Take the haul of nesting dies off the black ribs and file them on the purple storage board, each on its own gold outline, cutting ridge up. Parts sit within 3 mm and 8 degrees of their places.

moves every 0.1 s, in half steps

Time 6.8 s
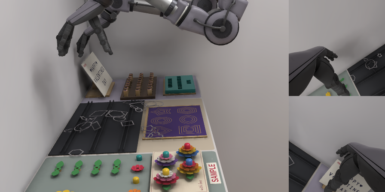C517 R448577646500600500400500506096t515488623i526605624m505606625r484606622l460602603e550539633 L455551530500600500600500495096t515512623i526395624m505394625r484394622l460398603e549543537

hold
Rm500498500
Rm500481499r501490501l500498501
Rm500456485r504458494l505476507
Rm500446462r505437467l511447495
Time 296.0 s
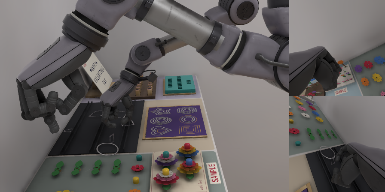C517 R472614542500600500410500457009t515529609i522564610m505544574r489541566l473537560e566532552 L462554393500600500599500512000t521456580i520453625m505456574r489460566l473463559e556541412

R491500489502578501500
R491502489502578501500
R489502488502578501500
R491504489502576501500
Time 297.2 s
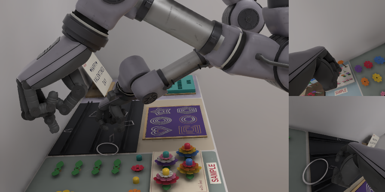C517 R468616537500600500431500572009t515529609i522564610m505544574r489541566l473537560e561537519 L462554393500600500599500512000t521456580i520453625m505456574r489460566l473463559e556541412

hold
R499504502501502498500t501502499i500499499
R499506502t501505498i500496498m500500499l500500499
R497506503500504500500t500502500i500498500m500500501l500501500
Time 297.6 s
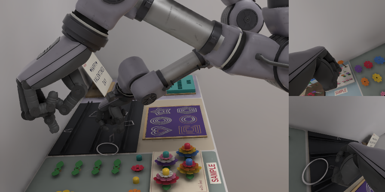C517 R468617537500600500432500573005t516532607i522561609m505544574r489541566l473537559e560537519 L462554393500600500599500512000t521456580i520453625m505456574r489460566l473463559e556541412

R499508504m500500501l500501500
R499512504500502500500t500502499i500498499m500500499r500500499l500500499
R499514502500502500500t501505498i500495497m500500497r500500497l500500497
R500512500t500499500i500499500m500499500r500500501l500499500
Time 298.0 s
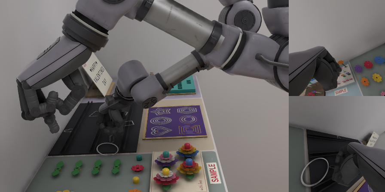C517 R468620538500600500433500575001t516535607i522558607m505544572r489541564l473538557e558538520 L462554393500600500599500512000t521456580i520453625m505456574r489460566l473463559e556541412

R500510500i500502502m500500502
R500510500m500500502l500500502
R500506500t500499501
hold
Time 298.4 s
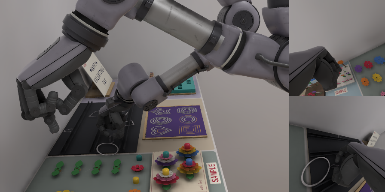C517 R468621538500600500433500575005t516532608i522561610m505543574r489541566l473538560e558538520 L462554393500600500599500512000t521456580i520453625m505456574r489460566l473463559e556541412

hold
Rt500504500i500496500
Rt500506500i500495500
Ri500495500
Rt500503500i500495500
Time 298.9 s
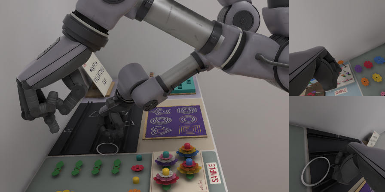C517 R468621538500600500433500575000t516537608i522556610m505543574r489541566l473538560e558538520 L462554393500600500599500512000t521456580i520453625m505456574r489460566l473463559e556541412

Rt500502500i500495500
Rt500503500i500495500
Rt500503500
Rt500500499i500499499
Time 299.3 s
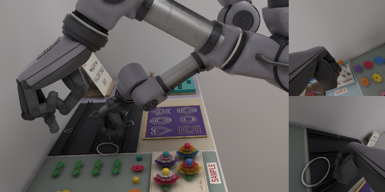C517 R468621538500600500433500575000t515539609i521551610m505543574r489541566l473538560e558538520 L462554393500600500599500512000t521456580i520453625m505456574r489460566l473463559e556541412

Rt501502498i500497497m500500499r500500499l500500499
Rt501505497i500495496m500500497r500500497l500500497
hold
Rm500500497r500500497l500500498
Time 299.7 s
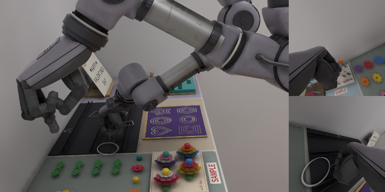C517 R468621538500600500433500575000t515540608i521550609m505543572r489541563l473538557e558538520 L462554393500600500599500512000t521456580i520453625m505456574r489460566l473463559e556541412

Ri500495498m500500497r500500497l500500498
Rm500500497l500500498
Rm500500497r500500497l500500498
Rt501505498m500500497l500501498
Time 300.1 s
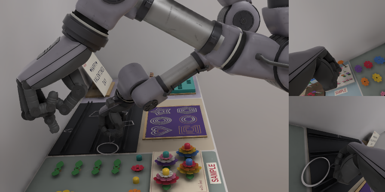C517 R468621538500600500433500575000t515540608i521550609m505544568r489541560l473538554e558538520 L462554393500600500599500512000t521456580i520453625m505456574r489460566l473463559e556541412

Rm500500497r500501497l500501498
hold
Rm500500497r500501498l500501498
hold
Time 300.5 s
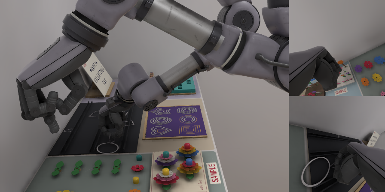C517 R468621538500600500433500575000t515540608i521550609m505544564r488542557l472539552e558538520 L462554393500600500599500512000t521456580i520453625m505456574r489460566l473463559e556541412

Rm500501498r500501498
hold
hold
hold
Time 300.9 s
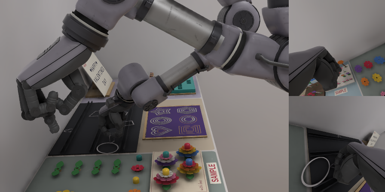C517 R468621538500600500433500575000t515540608i521550609m505545563r488543555l472539551e558538520 L462554393500600500599500512000t521456580i520453625m505456574r489460566l473463559e556541412

hold
hold
hold
hold
